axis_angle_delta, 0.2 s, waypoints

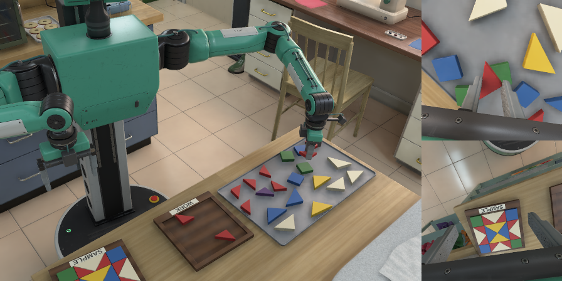R 443 -233 1042, 0 0 -100, 0 100 0, 110. L 489 569 850, -1 0 -100, 82 -58 -1, 30. Base. Camera 1351 -375 1853, -67 41 -62, 50 86 4

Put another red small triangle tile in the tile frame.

right position: 0.0 0.0 0.0; rotation: 1.00 -0.07 0.01 0.1
left position: 0.3 -4.9 0.7; rotation: 0.00 0.01 1.00 10.0; gripper: 2.4
